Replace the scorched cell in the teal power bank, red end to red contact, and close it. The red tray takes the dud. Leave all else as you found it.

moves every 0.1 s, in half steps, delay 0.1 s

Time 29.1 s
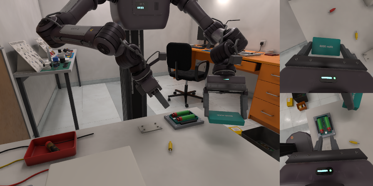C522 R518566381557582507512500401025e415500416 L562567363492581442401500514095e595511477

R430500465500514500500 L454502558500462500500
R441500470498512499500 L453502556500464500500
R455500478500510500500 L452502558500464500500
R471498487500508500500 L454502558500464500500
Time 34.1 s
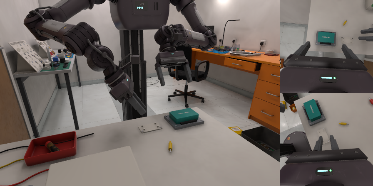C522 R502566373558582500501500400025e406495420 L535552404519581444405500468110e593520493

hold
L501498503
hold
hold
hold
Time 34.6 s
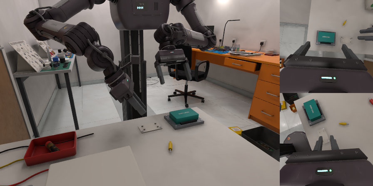C522 R502566373558582500501500400025e406495420 L535551404519581444405500468110e592520493

hold
hold
hold
hold
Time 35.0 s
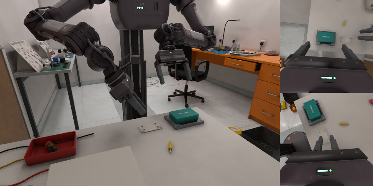C522 R502566373558582500501500400025e406495420 L535551404519581444405500468110e592520493

hold
hold
hold
hold
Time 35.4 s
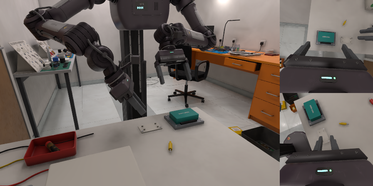C522 R502566373558582500501500400025e406495420 L535551404519581444405500468110e592520493

done
